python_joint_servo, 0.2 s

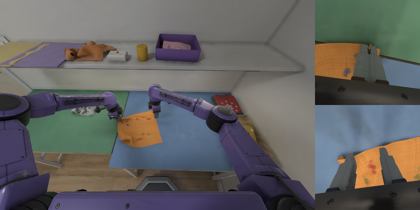R joints 77 7 91 64 -69 -102 -10, 555 12 55, -1 0 -100, -99 -17 1, 42. L joints 111 41 39 92 -55 -63 -33, 527 275 25, 0 0 -100, 100 3 0, 3. Torso joints 709. Base. Head 0 50. Camera 127 0 660, 64 0 -77, 0 -100 0
right.servo_j([1.349, 0.126, 1.597, 1.125, -1.208, -1.786, -0.180])
right.gripper.move(0.042)
left.servo_j([1.932, 0.715, 0.680, 1.609, -0.966, -1.103, -0.569])
left.gripper.move(0.003)
torso.move(0.709)
base.move(0.000, 0.000, 0.000)
head.move(0.000, 0.873)

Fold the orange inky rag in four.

right.servo_j([1.330, -0.042, 1.609, 0.846, -1.249, -1.739, -0.380])
left.servo_j([1.932, 0.715, 0.680, 1.609, -0.965, -1.103, -0.570])
left.gripper.move(0.006)
